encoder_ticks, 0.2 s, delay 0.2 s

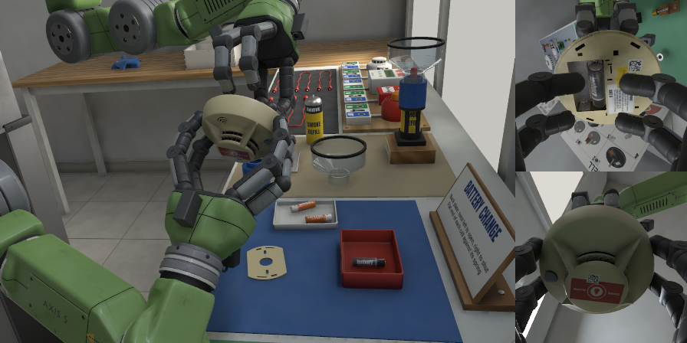R joints 14 24 -2 59 -105 132 -52, 537 -100 283, 4 82 57, -100 6 -2, 84, tips 20 -53 146, 18 47 147, -18 47 147, -18 -54 146. L joints -9 -3 86 29 93 -117 -35, 541 -78 309, 1 -81 -59, 12 58 -80, 25, tips 18 21 131, 18 -20 130, -18 -30 131, -18 20 130. Torso joints 742. Base. Camera 747 -548 465, -36 83 -43, 93 36 -9
2204,2318,2023,2718,855,3550,1460,84,20,-53,146,18,47,147,-18,47,147,-18,-54,146,1947,2019,3030,2372,3101,716,1651,25,18,21,131,18,-20,130,-18,-30,131,-18,20,130,742,0,0,2048

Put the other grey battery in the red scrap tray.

2204,2316,2027,2718,857,3548,1463,69,19,-15,141,19,-1,134,-17,-1,135,-17,3,132,1947,1995,3019,2416,3102,733,1712,23,18,21,130,18,-18,129,-18,-23,130,-18,18,129,741,0,0,2048
